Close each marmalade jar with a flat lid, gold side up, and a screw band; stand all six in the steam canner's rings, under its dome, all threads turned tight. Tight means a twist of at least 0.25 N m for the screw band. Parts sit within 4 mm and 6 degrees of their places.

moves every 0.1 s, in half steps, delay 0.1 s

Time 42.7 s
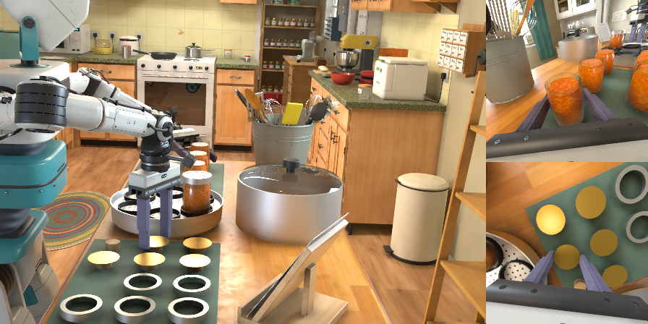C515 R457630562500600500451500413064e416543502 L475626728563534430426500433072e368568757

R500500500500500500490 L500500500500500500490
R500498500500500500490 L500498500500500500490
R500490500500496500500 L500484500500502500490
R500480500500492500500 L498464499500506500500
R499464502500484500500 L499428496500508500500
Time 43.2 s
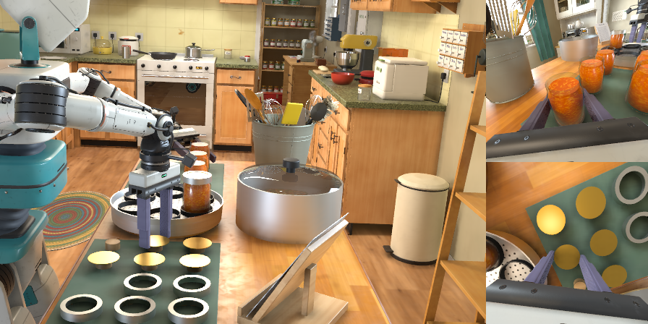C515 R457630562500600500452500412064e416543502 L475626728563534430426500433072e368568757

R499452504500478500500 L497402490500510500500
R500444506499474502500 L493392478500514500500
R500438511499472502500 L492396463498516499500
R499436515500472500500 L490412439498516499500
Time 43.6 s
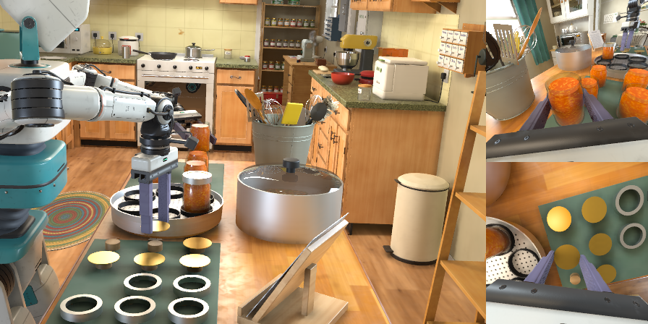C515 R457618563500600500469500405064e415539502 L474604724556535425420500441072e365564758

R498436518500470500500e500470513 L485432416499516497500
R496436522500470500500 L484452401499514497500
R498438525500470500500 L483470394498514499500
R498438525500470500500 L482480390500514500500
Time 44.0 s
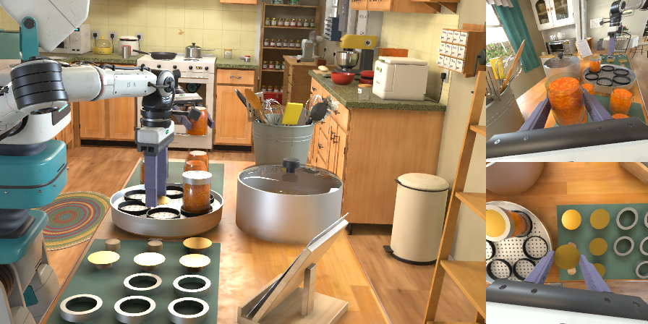C515 R457603568500600500491500400064e415533505 L471591705547534419413500450072e364563758

R498438525500470500500 L483484388500514500500
R498438525499470502500 L482488390500514500500e526496499
R499436525500470500500e507482515 L482492390498514499500e534494495
R499438525500470500500e505474523 L482494390498514499500
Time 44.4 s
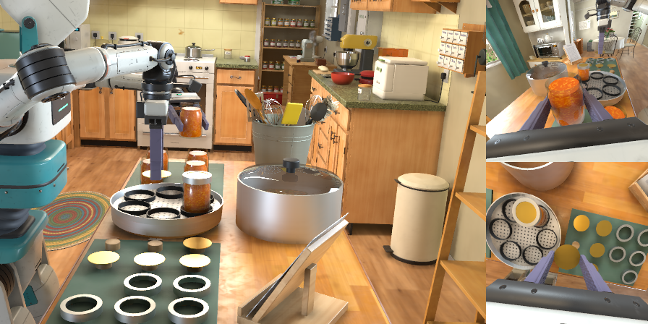C515 R456589573500600500515500401064e417528510 L467588680538534414409500460072e370562757

R498440525499470502500e504470529 L482496390500514500500
R498442529500470500500e506472530 L482498390500514500500
R497448531500470500500 L482498390500512500500
R498456535500470500500 L482498390500512500500
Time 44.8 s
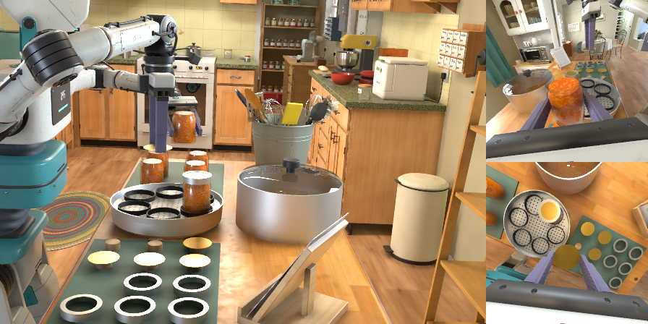C515 R456576580500600500538500407064e419522517 L463588655529534411405500470072e382562755

R496462541500470500500 L482498390500514500500
R497470545500470500500 L484500390500514500500
R497476550500470500500e512494521 L484500390500512500500e579486458
R496484552500472500500e516486540 L484498390500512500500e579482452
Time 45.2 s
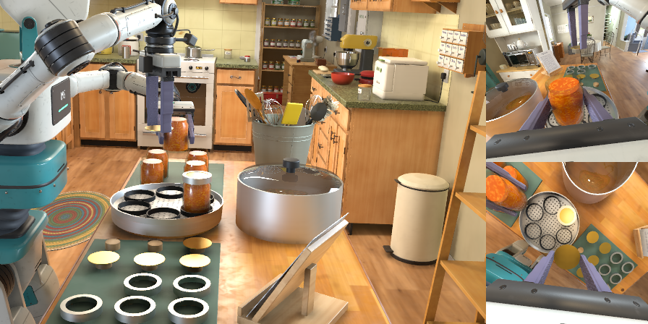C515 R455569588500600500556500417064e422519523 L460588633520535408402500478072e394562750

R496490554500472500500e516486544 L483498392500512500500e580482443
R498496554500474500500e517492542 L484500395498512499500e575484438
R496502552502476501500e516496538 L487500404498512499500
R497504539503482499500 L492500427500508500500
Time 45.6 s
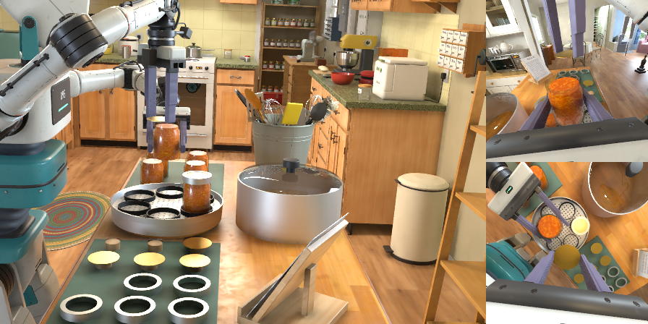C515 R454566601500600499574500433064e426516535 L456588606510534406401500490072e416558734

R498502525501490498500 L495498454501504498500
R498500512500494500500 L497498478501502498500
R501498504500498500500
hold
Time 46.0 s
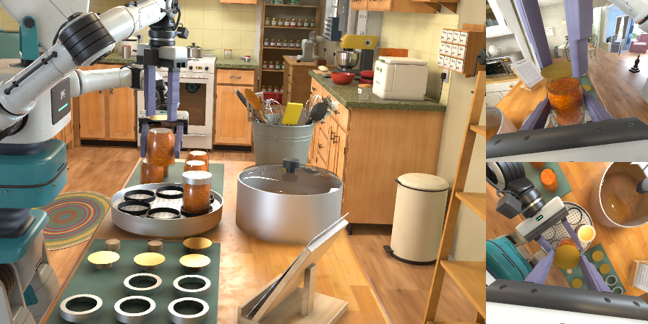C515 R454567605500600500579500439064e427516537 L454588597507534406400500493072e420556729

R500500500
hold
R499508502
R499514502
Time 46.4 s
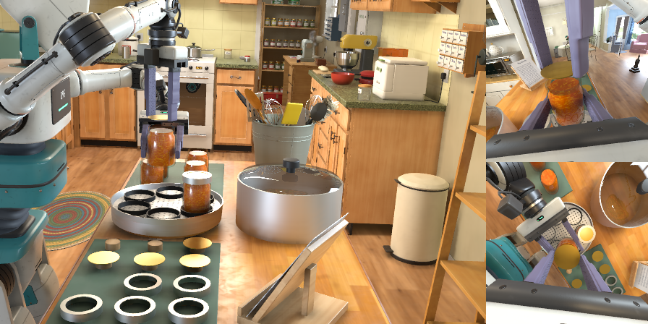C515 R454567606500600500579500438064e427517538 L454588598507534406400500493072e420556729

R499518502
R498520499
R498518499
R500514500500500500520
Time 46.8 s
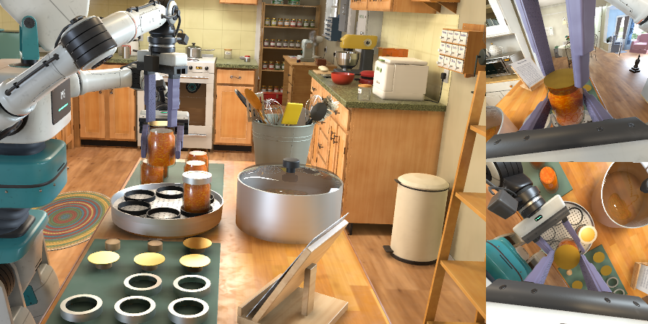C515 R454571606500600500579500438064e428518537 L455588598507534406400500493072e420556729

R500508500
hold
hold
hold
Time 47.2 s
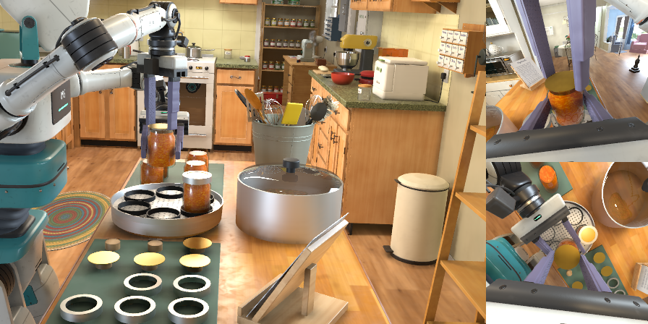C515 R454572606500600500579500438069e429519537 L455588598507534406400500493072e420556729

hold
R499498502
R499486502
R499472496500498500503
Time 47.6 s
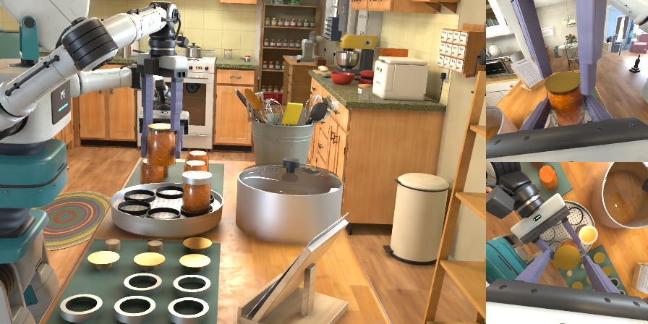C515 R454572606500600500579500438084e429519537 L455588598507534406400500493072e420556729

R500466470500488500500
R502468441500478500500e481500459
R502486422500472500500e477512441
R501504413500466500500e480528431
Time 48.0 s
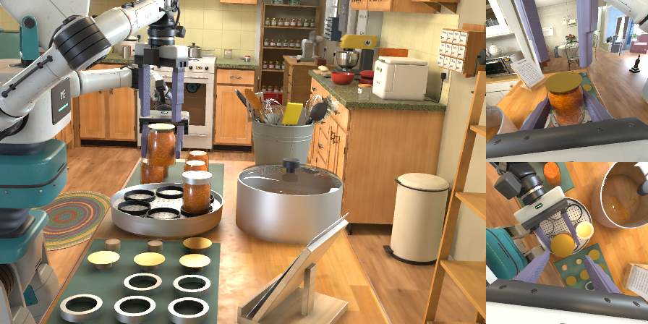C515 R454565595500600500587500450087e425519529 L455588598507534406400500493072e420556729

R504520412500464500500e481536429
R505532415500464500500
R502542418497466501500
R500548422497466501500
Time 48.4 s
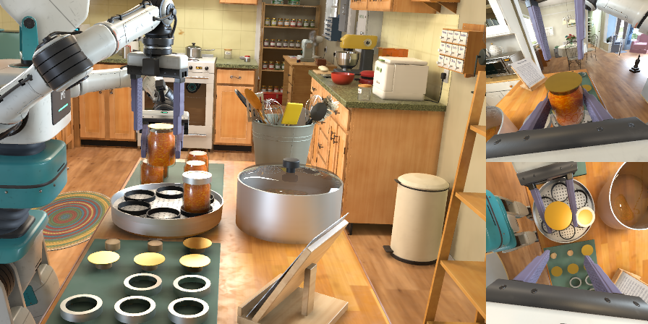C515 R455571578500600501596500473087e422526517 L455588598507534406400500493072e420556729

R502552424500464500500
R504552423500464500500e464544445
R504552423498466499500e462538452
R502552422498466499500
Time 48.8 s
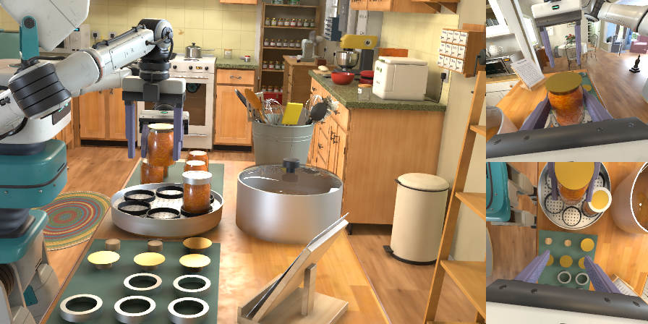C515 R456582561500600501600500500087e415536504 L455588598507534406400500493072e420556729

R502552422498464499500
R502552422500464500500
R502554424500464500500
R502552424498464499500
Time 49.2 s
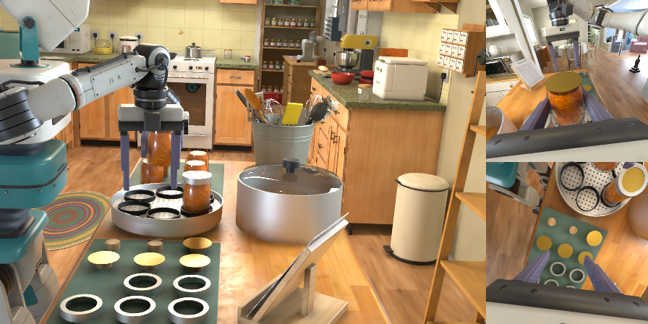C515 R457596541500600501595500531087e403549492 L455588598507534406400500493072e420556729

R502552422498464499500
R504552423498466499500
R504554423498466499500
R503554427500464500500
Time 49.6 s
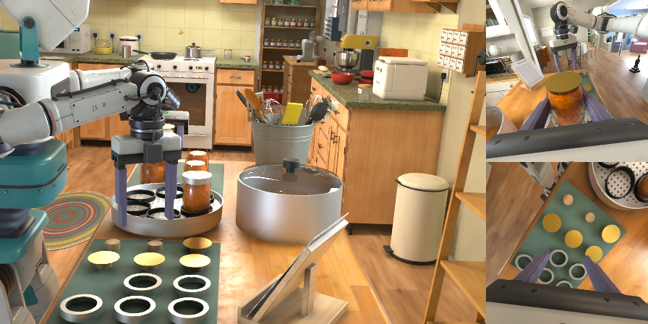C515 R458608524500600500584500555087e394555487 L455588598507534406400500493072e420556729

R502556441500466500500
R500558458499470497500
R500548477499476497500
R501532492498484499500
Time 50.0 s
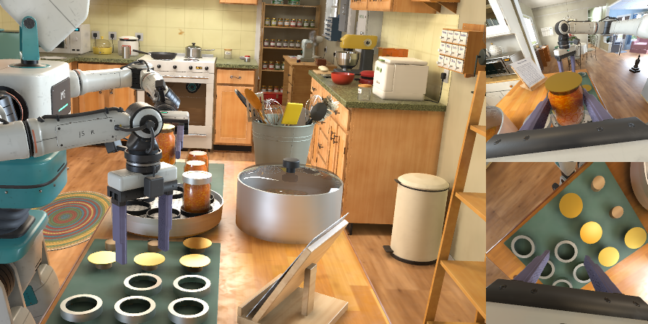C515 R458620514500600500569500573087e389559485 L455588598507534406400500493072e420556729

R500516500
hold
hold
hold
hold
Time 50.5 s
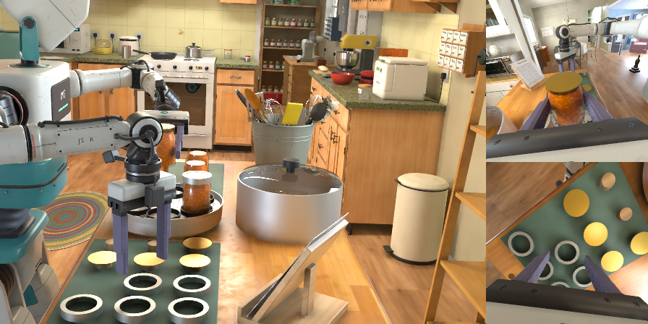C515 R458622514500600500567500575087e389559485 L455588598507534406400500493072e420556729

R500512500
R500526500
R500540500
R500546500
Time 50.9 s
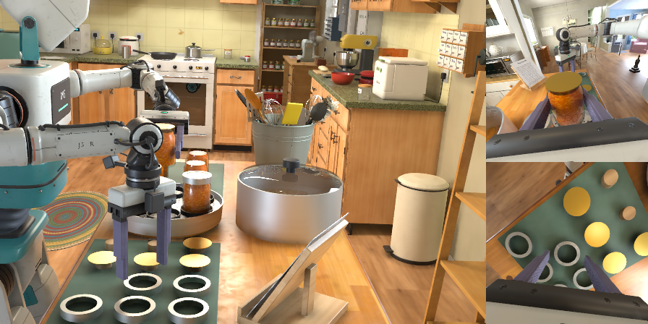C515 R458627514500600500567500575087e389560485 L455588598507534406400500493072e420556729

R501540498
R503530499
R500516500
hold
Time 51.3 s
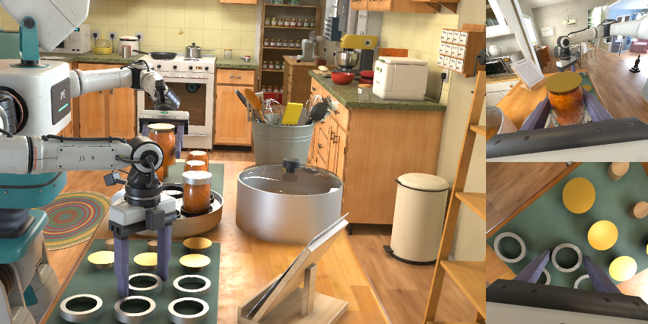C515 R458634514500600500567500575087e389561485 L455588598507534406400500493072e420556729

hold
R500500500500500500460
R500500500500500500460
R499500502500500500460
hold
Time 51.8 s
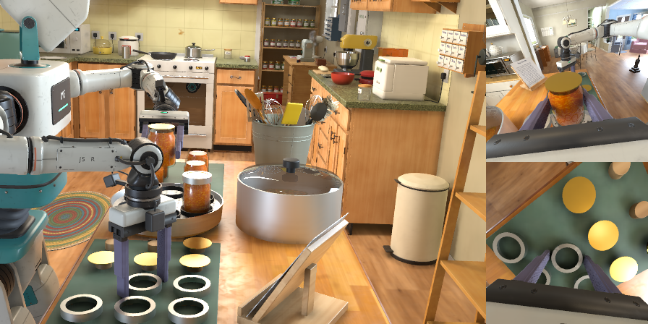C515 R458634514500600500567500575078e389561485 L455588598507534406400500493072e420556729

R500500500500500500460
R500500500500500500490
R500496500500498500490
R500484500500494500490
R499470502500490500500
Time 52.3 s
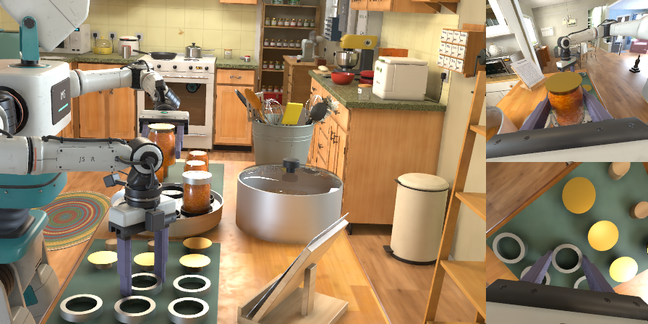C515 R458634514500600500566500575073e389561485 L455588598507534406400500493072e420556729

R498452512500480500500e502486501 Le498500499
R498438529500472500500
R500444555500466500500
R498460578502464501500
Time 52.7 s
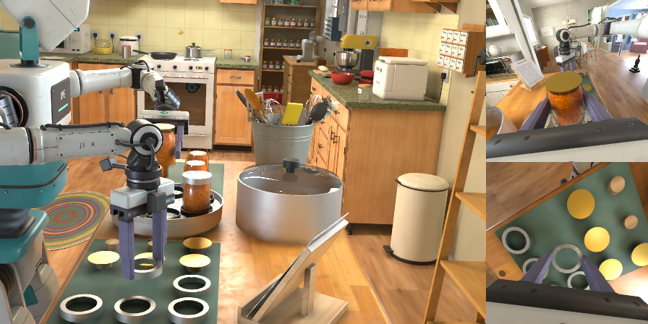C515 R458624517501600500555500584073e390559486 L455588598507534406400500493072e420556729

R496468590501464503500
R494468594500464500500
R496462590500464500500e551474524
R497454586502464501500e551468529
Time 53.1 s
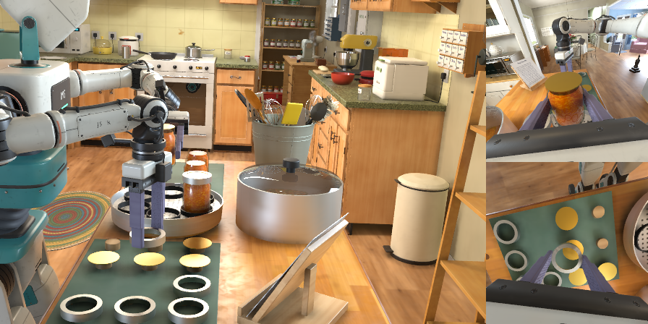C515 R457616536500600499529500596073e399555489 L455588598507534406400500493072e420556729

R497448580502464501500
R497442575502464501500
R496434571502464501500
R498428565500464500500
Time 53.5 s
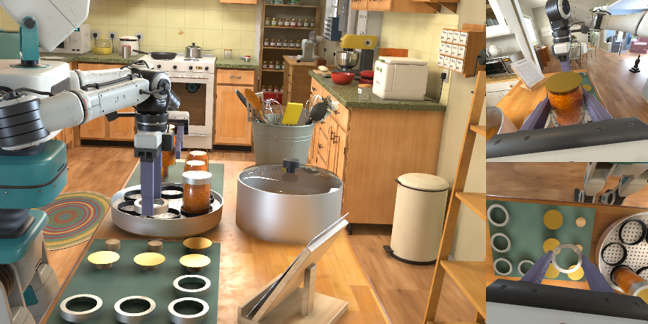C515 R456603556500600500498500600073e412547498 L455588598507534406400500493072e420556729

R498422559500464500500
R497416556500466500500e533452544
R498412554500466500500e528448546
R498412554500464500500e527452550
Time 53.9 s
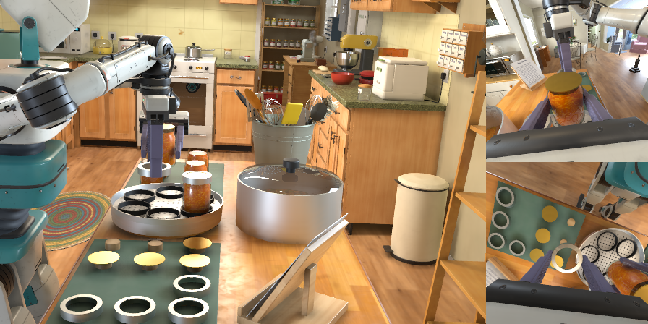C515 R456584569500600499471501596073e420536508 L455588597507534406400500493072e420556729

R498422559502464501500e519444554
R498436565502464501500e516444557
R497454575500464500500e524460564
R496472583500464500500e531474568
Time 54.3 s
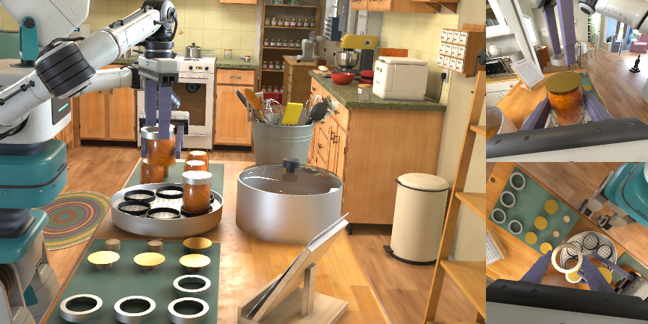C515 R455568583500600500445500584073e425526521 L455588598507534406400500493072e420556729

R496488588500466500500e530482570
R496500588503470499500e527490567
R497504569503476499500e520496552
R498504542500486500500
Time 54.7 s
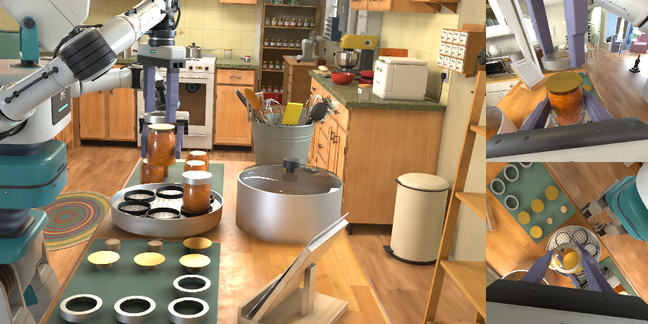C515 R454566600500600500428500569073e430523533 L455588598507534406400500493072e420557729

R500502519500494500500
hold
R500500500503500499500
hold
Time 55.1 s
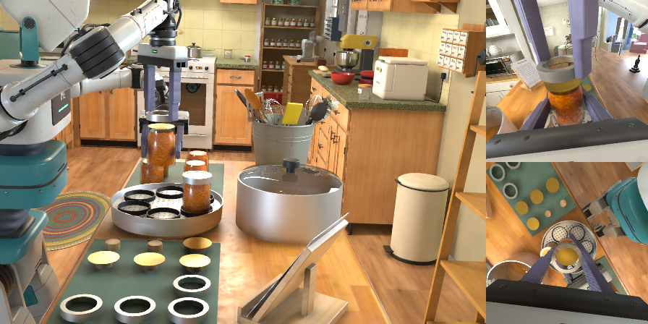C515 R454567606500600500423500564073e431523538 L455588598507534406400500493072e420557729

hold
R500506500500494500500
R500512500500488500500
R500520500500482500500
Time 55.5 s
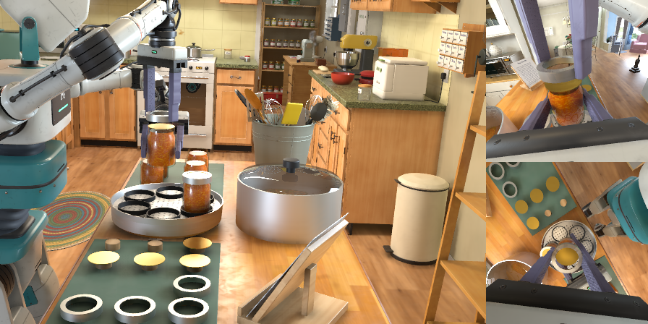C515 R454568606500600500421500562073e432524537 L455588598507534406400500493072e420557729

R500526500500480500500
R500524500500486500500
R500518500500498500500
R499510502500524500500e496492499
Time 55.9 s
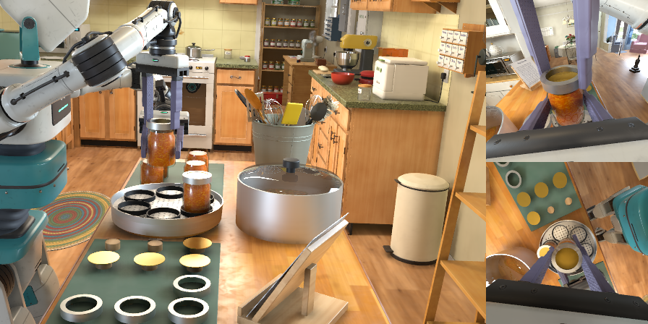C515 R454573606500600501415500552073e433527536 L455588598507534406400500493072e420557729

R500504500499554502500
R500502500500582500500
R498502499500600500500e487478500
R498502499500606500500
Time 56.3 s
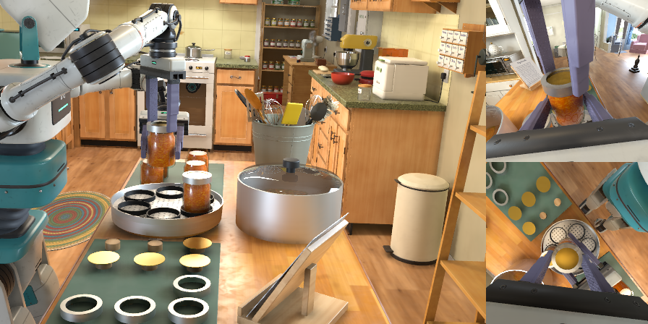C515 R454573606500600500440500580073e432524536 L455588598507534406400500493072e420557729

R497502501500606500500e483474500
R499502502500608500500
R499502502500608500500e483474505
R499502502500606500500
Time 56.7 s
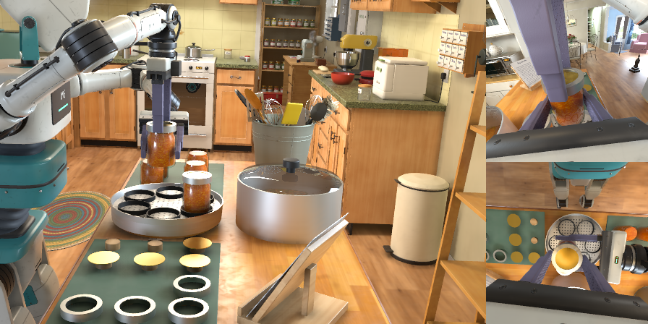C515 R454573606500600500518500598073e428519536 L454588598507534406400500493072e420557729

R497502501500606500500e482474504
R499502502500608500500
R499502502500608500500e478472507
R499502502500608500500
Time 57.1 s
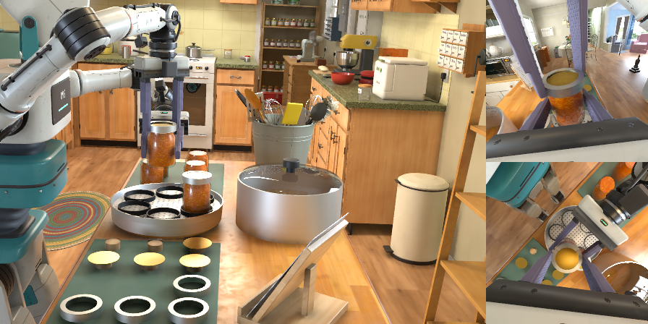C515 R454573606500600500590500545073e423511538 L455588598507534406400500493072e420557730

R499502502500606500500e476472508
R499502502500606500500
R499502502501608498500e474472512
R500502500501608498500
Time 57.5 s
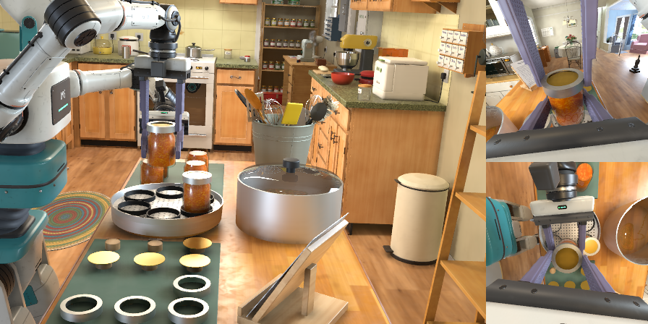C515 R454574606500600500593500464073e418505540 L455588598507534406400500493072e420557730

R500502500500606500500e487486506
R500502500500606500500e499500502
R500502500500608500500e503504499
R499502502500608500500e503502499
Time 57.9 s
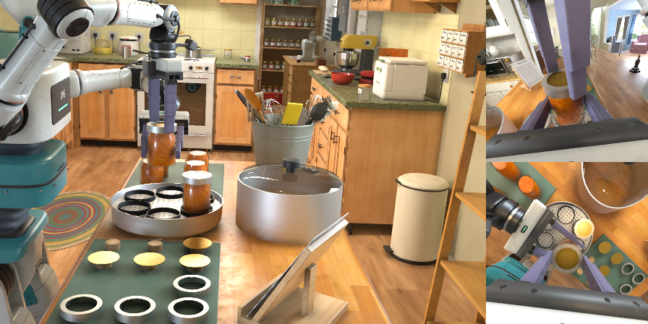C515 R454574606500600500547500412073e416504541 L455588598507534406400500493072e420557729

R499502502500606500500e502500501
R500502500500606500500e500500500
R500502500500608500500e499498502
R500502500498608499500e500500500
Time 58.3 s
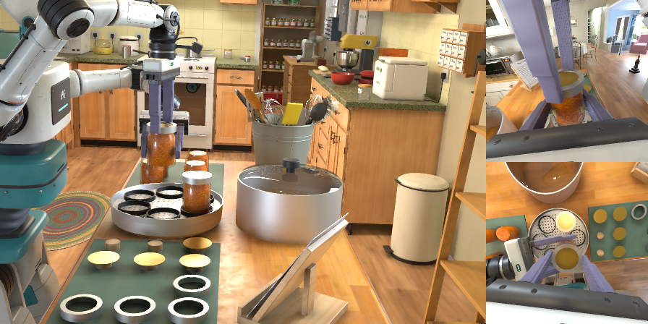C515 R454574606500600500467500406073e416504541 L455588598507534406400500493072e420557729

R500500500498608499500e503504499
R500502500500608500500
R500502500500604500500e497496501
R498500499500588500500
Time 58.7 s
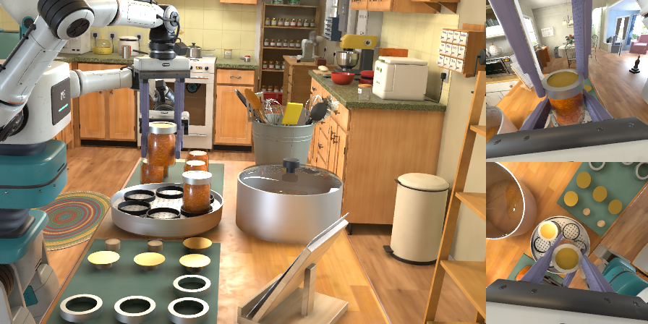C515 R454574606500600500404500470073e416503541 L455588598507534406400500493072e420557729

R500500500500568500514
R500500500500538500500
R499500502500512500500
hold
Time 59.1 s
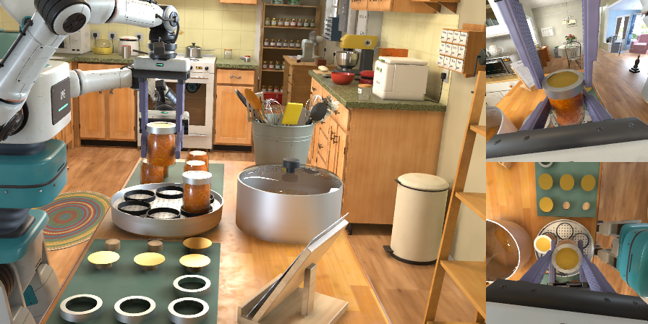C515 R454574606500600500401500512087e415502542 L455588598507534406400500493072e420556729

R500500500500496500500
R498500499500474500500
R498500499500448500500
R500500500500424500500e517518489
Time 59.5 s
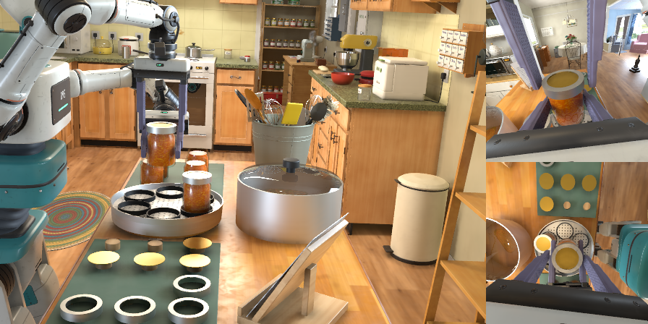C515 R454574606500600500400500504087e415503541 L455588598507534406400500493072e420556729

R500500500500408500500
R500500500500402500500
R500500500500402500500e522526491
R501500498500402500500
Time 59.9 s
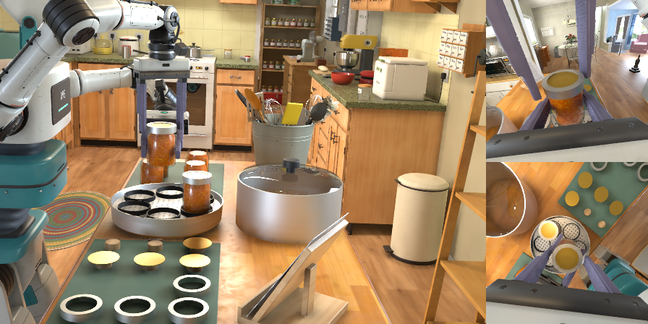C515 R454574606500600500425500434087e421509538 L455588598507534406400500493072e420556729

R498500499498400499500
R498500499498400499500e518522496
R500500500500402500500
R500500500500402500500e517522495
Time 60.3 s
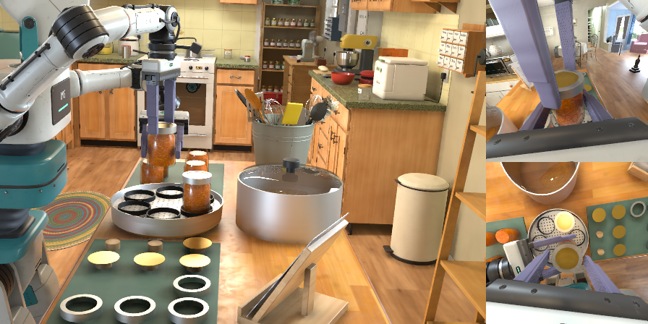C515 R454574606500600500482500402087e425513537 L455588598507534406400500493072e420556729

R500500500500404500500
R497500501500418500500
R500500500500436500500
R500500500498464499500
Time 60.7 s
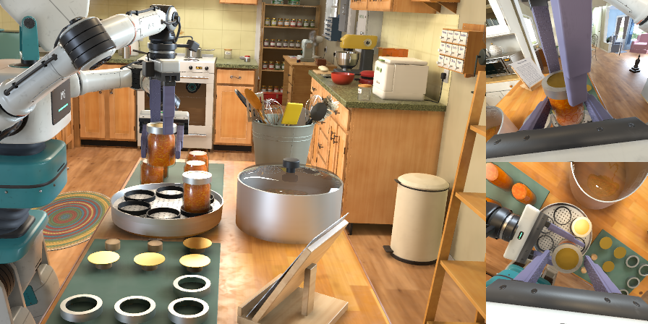C515 R454574606500600501550500413087e428519536 L455588598507534406400500493072e420556729

hold
R499500502500500500500
R498500499500500500460e496494501
R498500499500500500460
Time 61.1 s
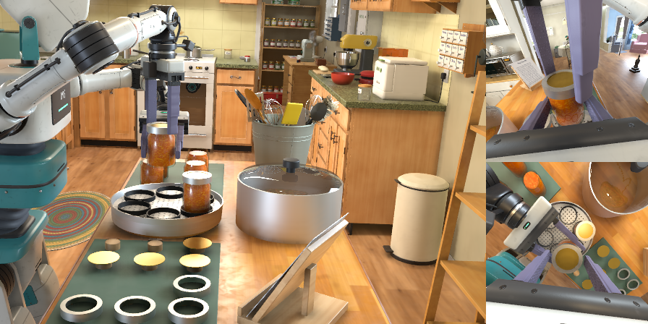C515 R454574606500600500563500423087e429520536 L455588598507534406400500493072e420557729

R500498500500500500460
hold
R500500500500502500460
R499500502500502500490
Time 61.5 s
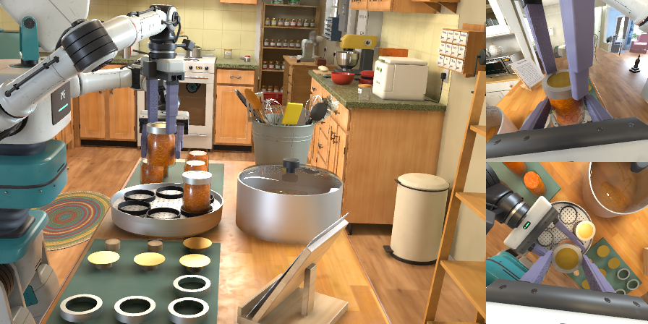C515 R454574606500600500564500423073e429519536 L455588598507534406400500493072e420556729

R499500502500504500490
R500500500500528500490
R500500500500558500500
R500500500500582500500e485478501
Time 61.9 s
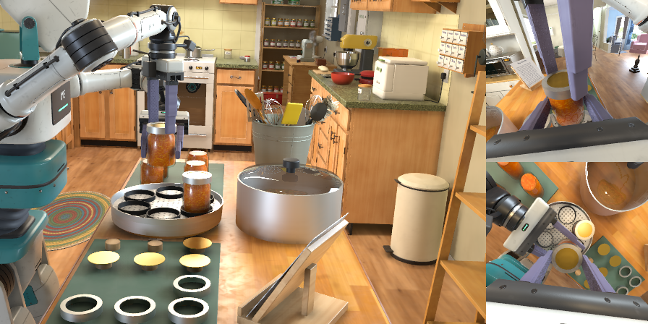C515 R454574606500600500556500417073e428519536 L455588598507534406400500493072e420557729

R497500501500594500500
R497500501500598500500
R500500500500598500500e480474503
R500500500502600501500
